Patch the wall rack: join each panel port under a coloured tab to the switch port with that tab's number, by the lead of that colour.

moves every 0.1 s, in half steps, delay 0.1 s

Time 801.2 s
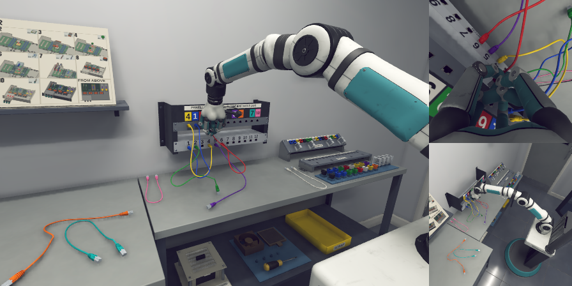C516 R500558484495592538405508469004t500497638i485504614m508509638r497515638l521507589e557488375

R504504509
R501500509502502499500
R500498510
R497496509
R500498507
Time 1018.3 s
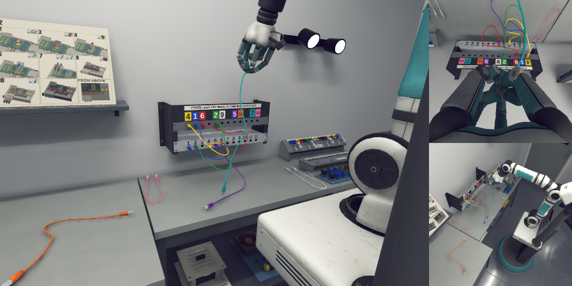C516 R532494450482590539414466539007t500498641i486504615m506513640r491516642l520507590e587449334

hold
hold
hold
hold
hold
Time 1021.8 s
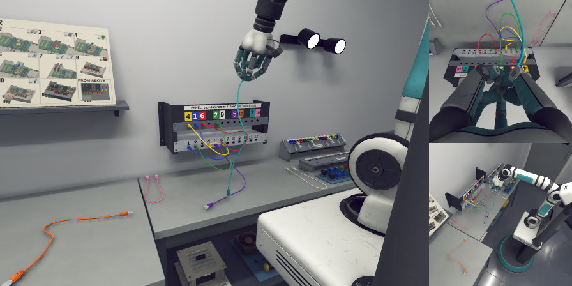C516 R529502444481592536416466543006t500499641i486504615m506513640r491516642l520507590e589449332

R500522490497502502500
R505518497
R514516507499502498500
R522512519
R532508526501500497500
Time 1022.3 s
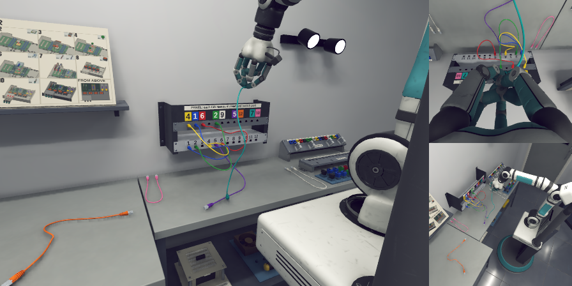C516 R530507443482592534417467545007t500498641i486504615m506513640r491516642l520507590e589449332

R537506530501500494500
R540508534501500494500
R541510535501500494500
R542512537501500494500
R543518539502498492500
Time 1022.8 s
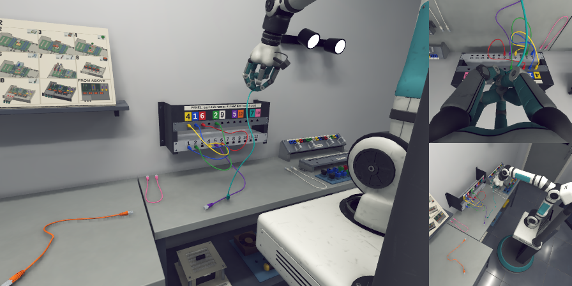C516 R539510452486593535415470544007t500499641i486504615m506513640r491516642l520507590e586449335

R544522540502496492500
R544526543500494493500
R542532544499490491500
R539542544499486488500
R531548542499480488500
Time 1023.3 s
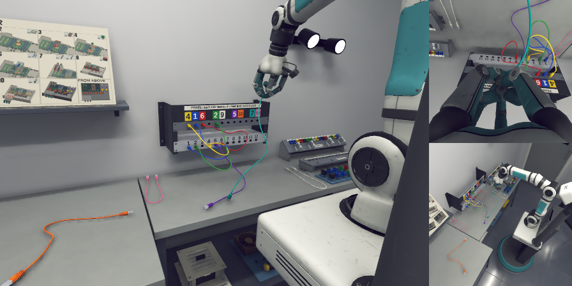C516 R550517463491594533411477539006t500499641i486504615m506513640r491516642l520507590e583448344

R522552540499476488500
R509552535499472488500
R497548531499468488500
R485544525499466488500
R479540519500466490500
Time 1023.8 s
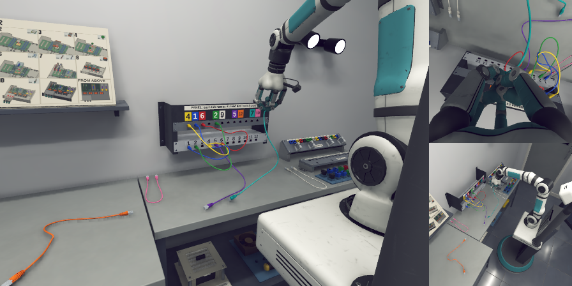C516 R553530473493595530403487518007t500498641i486504615m506513640r491516642l520507590e580449356

R477538516500466490500
R474536515500466490500
R472536516500466490500
R474536515500468493500
R482530512501474494500
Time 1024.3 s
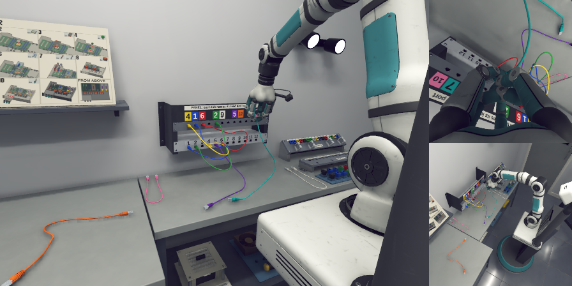C516 R546542478493596528401497483006t500499641i486504615m506513640r491516642l520507590e577452366

R488520508502480496500
R494508502501488497500
hold
hold
hold
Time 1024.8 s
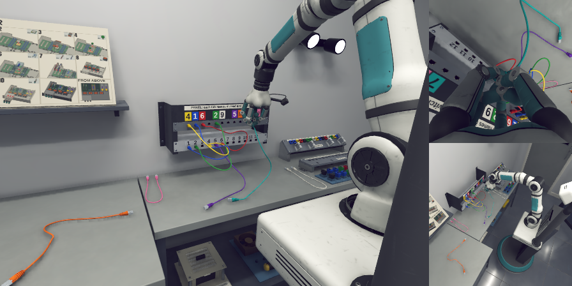C516 R543546480492596527404500471006t500499641i486504615m506513640r491516642l520507590e575453370

hold
R486510505501486502500
R469520511501470502500
R462526516501462502500
R464526515501462502500
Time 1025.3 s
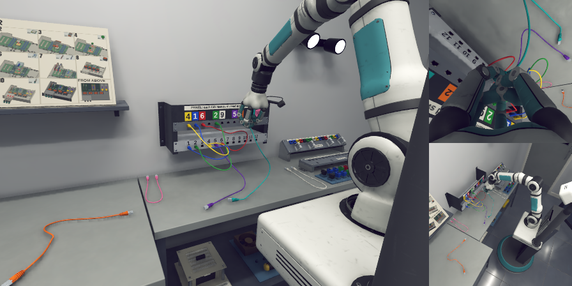C516 R538549482488596526409500458007t500498641i486504615m506513640r491516642l520507590e574454373

R466526514502464503500
R466528514502466503500
R472530512501472502500
R481534511501482502500
R490534510501490502500
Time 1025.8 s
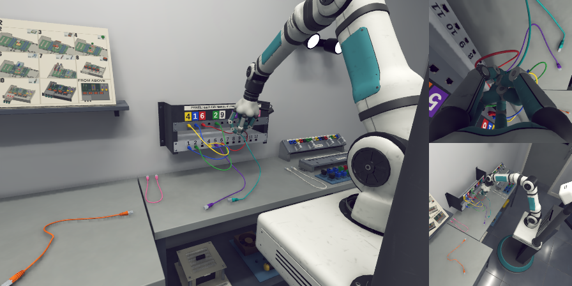C516 R529557485479595522426499433006t500499641i486504615m506513640r491516642l520507590e571458381

R493532507
R497532507
R499534506
R500534507
R498530508
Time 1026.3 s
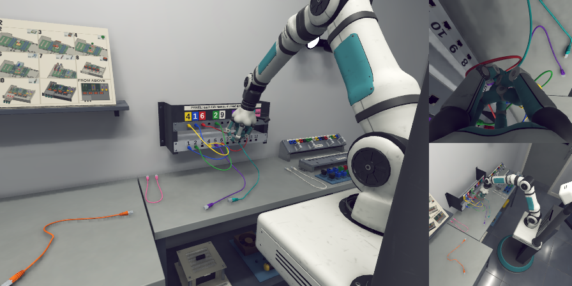C516 R527567488478595521428499431007t500498641i486504615m506513640r491516642l520507590e569461387

R498524511
R496518512
R496514515
R497512517
R496508515
